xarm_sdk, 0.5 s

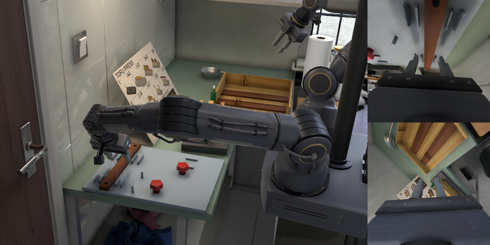R 252 -432 1115, 50 -16 -85, -68 54 -50, 29. L 621 171 863, 5 -54 -84, 99 10 -1, 53. Base. Camera 2 1231 1598, 32 -84 -45, -93 -37 3
right.set_servo_cartesian([251.6, -431.6, 1114.6, -149.5, 9.5, -123.1])
right.set_gripper_position(223)
left.set_servo_cartesian([620.5, 170.6, 863.1, -179.5, 32.6, 96.0])
left.set_gripper_position(406)
base.move(0.0, 0.0, 0.0)

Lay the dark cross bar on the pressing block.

right.set_servo_cartesian([251.7, -431.5, 1114.6, -149.5, 9.6, -123.1])
left.set_servo_cartesian([623.2, 150.2, 832.0, -179.8, 32.9, 95.8])
left.set_gripper_position(198)
base.move(-0.1, 0.1, 0.0)
